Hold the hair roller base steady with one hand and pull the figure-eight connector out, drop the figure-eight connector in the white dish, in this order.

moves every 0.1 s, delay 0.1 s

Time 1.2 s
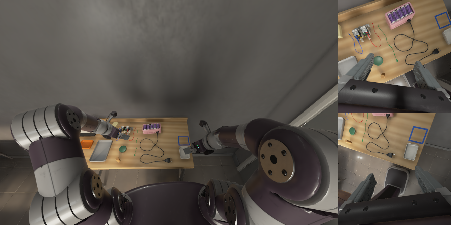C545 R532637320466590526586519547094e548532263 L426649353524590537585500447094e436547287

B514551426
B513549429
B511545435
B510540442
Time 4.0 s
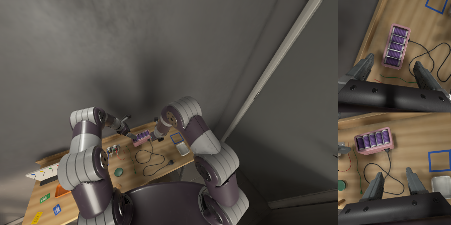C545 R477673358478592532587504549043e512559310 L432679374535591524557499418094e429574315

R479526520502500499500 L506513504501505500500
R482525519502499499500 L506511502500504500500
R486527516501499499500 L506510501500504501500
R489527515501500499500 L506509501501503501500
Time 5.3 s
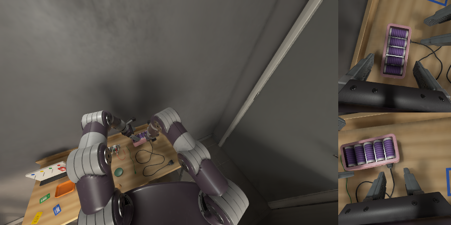C545 R465694371481592535587500549043e500582321 L436688377537591521549500413094e430584320

L502498498
R502498498
R502499498
hold
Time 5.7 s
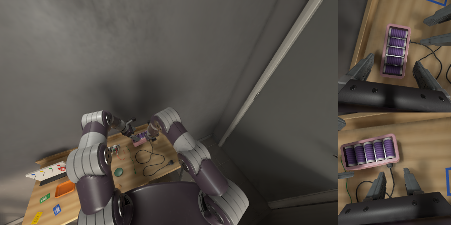C545 R466694370481592534587500549043e500582321 L436688376537591521549500413094e430584320

hold
R499507496 L501506498
R496515493500499500500 L502514497500499500500
R494524495 L505522499500498500500
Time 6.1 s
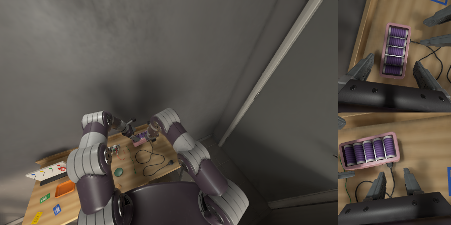C545 R465696370481592534587500549043e499583322 L436690376537591521549500413094e430585321

R493529499501499501500 L508527502500498500500
R495525502501499501500 L509526503
R497519504 L509521504
R498513504 L508515503
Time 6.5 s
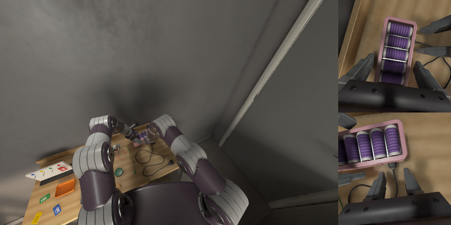C545 R462708370481592533586500551043e496594323 L439702377537591521551499414094e431594323

R499508503 L506510501
R500504501 L503505500
hold
hold
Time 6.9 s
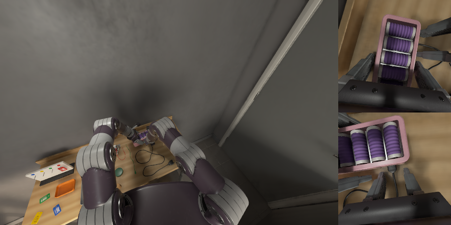C545 R461712371480592534586500551043e496599323 L441706378536591521551500414094e432599325

R501498499 L501498499501500500460
L501498499500500500460
L501499499500500500460
L502499499500500500490
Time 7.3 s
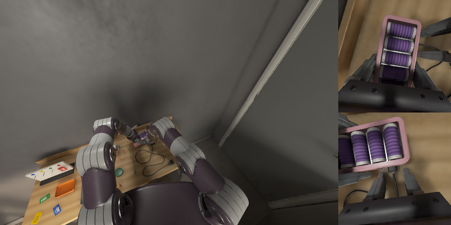C545 R461711371480592534586500551043e496599323 L441706378537591521551500414079e432599325

L502499499500500501490
L502499499500500501490
hold
hold
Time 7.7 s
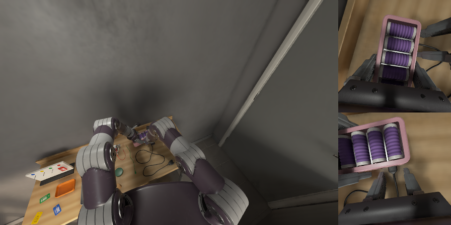C545 R461711371480592534586500551043e496599324 L441706378537591522551500414079e432599325

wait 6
R501499500 L502500499
R500500501 L502501499
R500500502
R500499502
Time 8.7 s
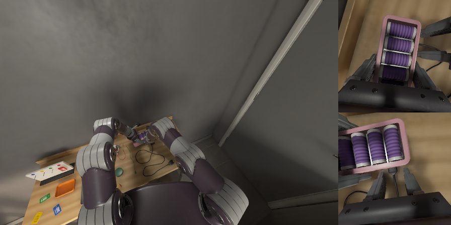C545 R461712372480592534586500551043e496599324 L441706378536591522551500414079e432599325

R500499500
hold
hold
R502499499500499500465
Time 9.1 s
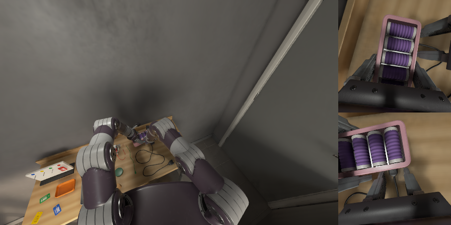C545 R460712373480592534586500551043e496600324 L441706378536591522551500414079e432599325

hold
hold
hold
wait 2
R503499497
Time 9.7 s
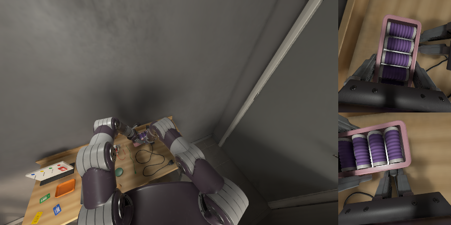C545 R460712373480592534586500552019e496600324 L441706378536591522551500414079e432599325

R505499493
R507499491500499500500
R507499492501496498500
R505500494501500499500
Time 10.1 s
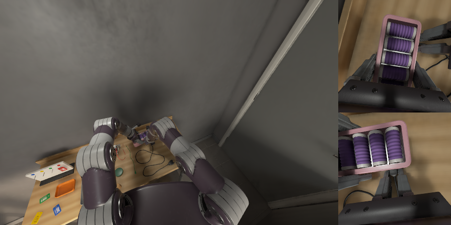C545 R461712372479592533585500553019e496599324 L441706378537591521550500413080e432599325

R502500494498509503500
R503499494
R506499495501495498500
hold
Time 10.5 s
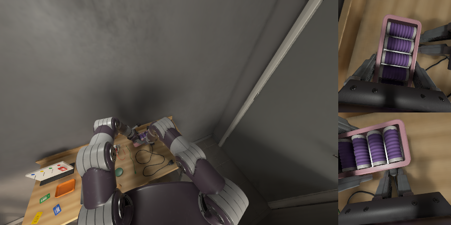C545 R461712371480592534587502549019e496599323 L441706378537591521549500413079e432599325

R504500494499505501500
R503500493
R506500495501496498500
R506500495
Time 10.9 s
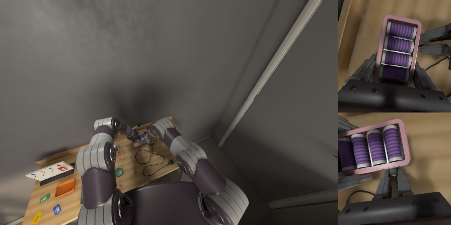C545 R461712371480592534587501548019e496599323 L441706378537591520549500413079e432599325

R503499494498505501500
R504500493498506502500
R506500495501495498500
hold
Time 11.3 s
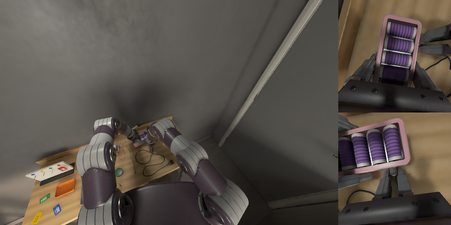C545 R461712371479592534587501549019e496599323 L441706378537591520549500413079e432599325

R503499494498505501500
R503499493
R506500496501495498500
R506500497502492497500
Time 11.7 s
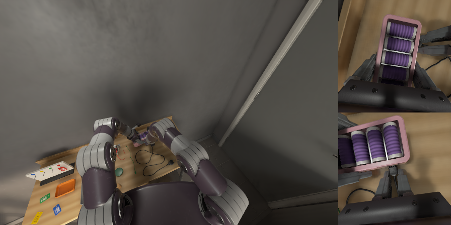C545 R462712370479592534586500551019e497599323 L441706378536591521549500413079e432599325

R504500496500500499500
R502499496498504501500
R501500497499503501500
R501500499
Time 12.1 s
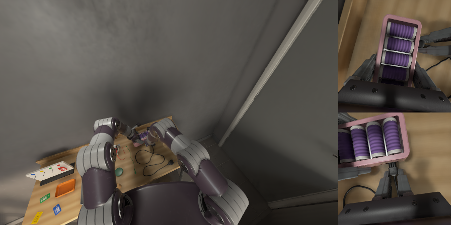C545 R462712369480592534587501550019e496599322 L441706378536591521551500414080e432599325

hold
hold
R505499493
R510498487 L500501500500500500515
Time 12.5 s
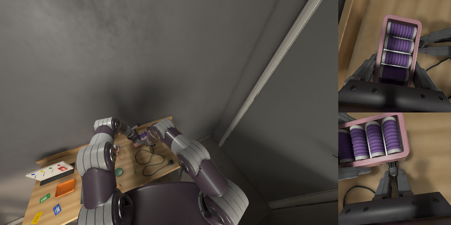C545 R462712369480592534587501549019e496599322 L441706378536591521551500414079e432599325

R519494485
R528490486 L500500500
R536486489
R542484491499500499500 L501497499
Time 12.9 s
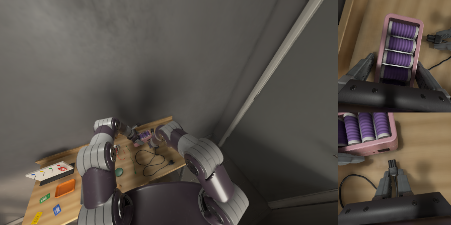C545 R471708363480592534587501550019e504596315 L441706378536591521551500414094e432599325

R544486491498501499500 L499492497
R545490492498501499500 L496485496
R545494492498501498500 L492477494
R546498492 L489470492
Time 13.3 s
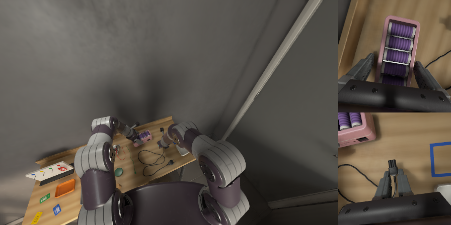C545 R490703360480592533587501549019e517590311 L439702377536591521551500414094e431596324

R546500492499501498500 L488466487
R546500493 L488465482500500500500
R547500492499501499500 L490470478
R545501492498501499500 L494477477
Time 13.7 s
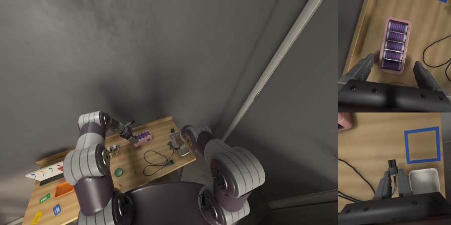C545 R512703357482593532588501548019e533588306 L433686370536591522551501414094e428580317

R541502494498501498500 L497485481
R536503495 L498492487
R526503496 L499496493
R516502497e508502501 L500498497
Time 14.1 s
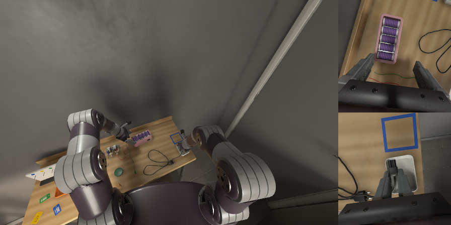C545 R527704355483594530588501547019e541588305 L432682365536591522551501414094e427575313

R508501498e503500503
Re501500502
hold
hold
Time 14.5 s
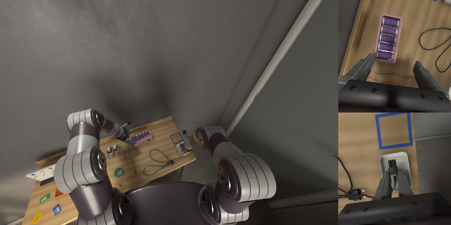C545 R529704355484594530588500547019e542589305 L432682364536591522551500414094e427575313

hold
hold
hold
R500500499
hold
R500499499
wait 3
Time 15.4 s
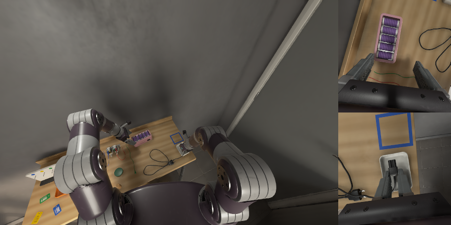C545 R528704355484594530588500547019e541589305 L432682364536591522551500414094e427575313

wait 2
R500507502
R500514505e499512511
R501514503
R501511501
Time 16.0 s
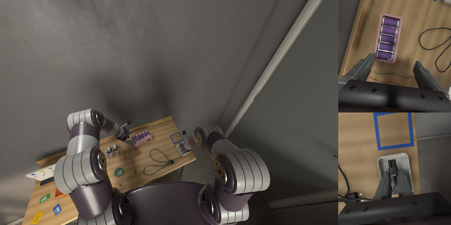C545 R528709356484594529588501547019e541591308 L432682364536591522551500414094e427575313

R501506499
hold
hold
hold
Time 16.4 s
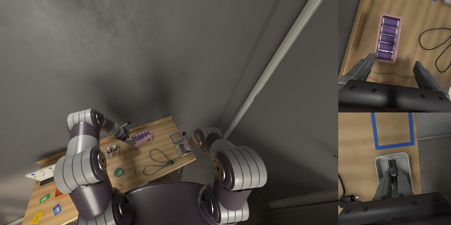C545 R528711356484594530588500547019e541595308 L432682364536591522551500414094e427575313

R500499499500500500515
hold
hold
hold
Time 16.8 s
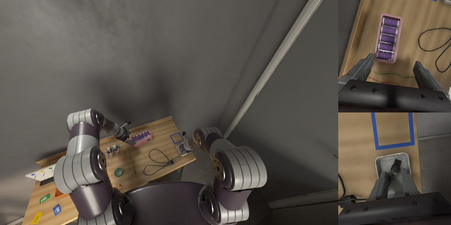C545 R528711356484594530588500547034e541594308 L432682364536591522551500414094e427575313

R500498499
R500493500
R501486500
R502477498
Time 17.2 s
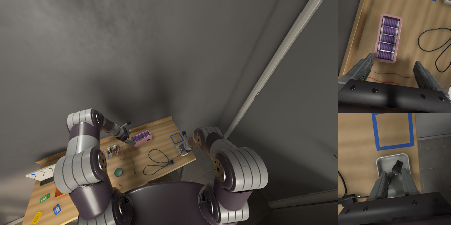C545 R528709356484594530588500547034e541593308 L432682364536591522551500414094e427575313

R502469495500500500529
R504465492
R506464489500500500534
R506467489
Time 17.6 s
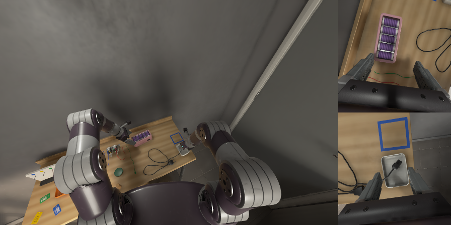C545 R530695354484594531588500547077e542581305 L432682364536591521551500414094e427575313

R506472490499500500508
R504481492
R503488494
hold
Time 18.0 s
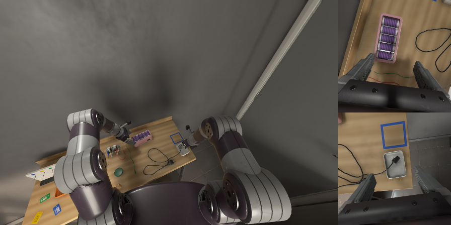C545 R532684351484594530588500547094e543569301 L432682364536591522551500414094e427575313

R501498498
hold
hold
hold
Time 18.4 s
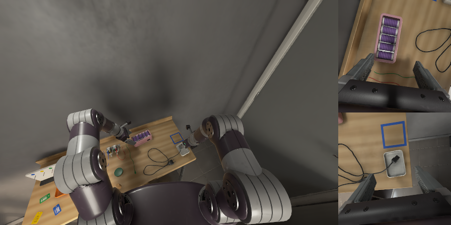C545 R532683350484594530588500547094e543567301 L432682364536591522551500414094e427575313

hold
hold
hold
hold
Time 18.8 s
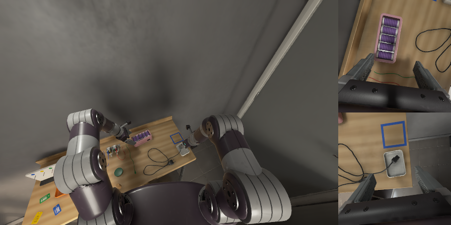C545 R532683350484594530588500547094e543567301 L432682364536591522551500414094e427575313

hold
hold
hold
hold
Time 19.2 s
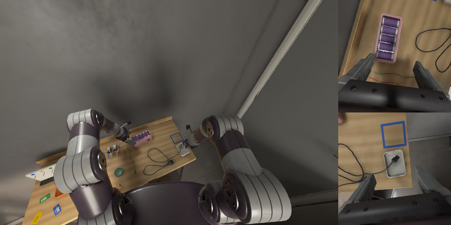C545 R532683350484594530588500547094e543567301 L432682364536591522551500414094e427575313

done
